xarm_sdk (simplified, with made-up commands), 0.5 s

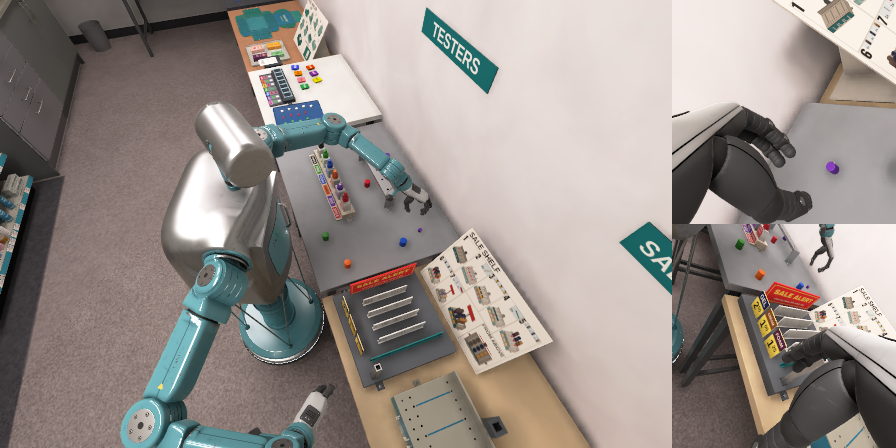R 280 -484 188, 0 0 -100, 51 86 0, 96, tips 15 -12 123, 24 105 124, 4 106 125. L 627 222 108, 6 -2 -100, -99 15 -7, 38, tips 15 -20 124, 24 -73 125, 7 -73 125. Base. Camera 355 -535 1114, -4 56 -83, 100 4 -2
right.set_servo_cartesian([279.9, -484.2, 188.0, -179.9, 0.0, 149.7])
right.set_gripper_position(850)
right.move_thumb(15.1, -12.0, 123.1)
right.move_index(24.0, 105.3, 124.4)
right.move_middle(4.2, 106.3, 125.3)
left.set_servo_cartesian([626.7, 222.1, 108.2, -176.2, -0.6, -98.4])
left.set_gripper_position(338)
left.move_thumb(14.7, -20.1, 124.4)
left.move_index(24.0, -73.2, 125.2)
left.move_middle(6.6, -73.3, 125.1)
base.move(0.0, 0.0, 0.0)

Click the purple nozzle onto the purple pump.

right.set_servo_cartesian([279.9, -484.0, 188.0, -180.0, 0.0, 149.6])
right.move_thumb(15.0, -12.0, 123.1)
right.move_index(23.2, 105.6, 124.3)
right.move_middle(4.1, 106.3, 125.3)
left.set_servo_cartesian([659.1, 194.9, 54.3, -176.8, 0.0, -79.6])
left.set_gripper_position(333)
left.move_thumb(14.7, -19.9, 124.2)
left.move_index(24.0, -73.3, 125.1)
left.move_middle(6.6, -73.3, 125.0)
base.move(0.1, 0.0, 0.0)
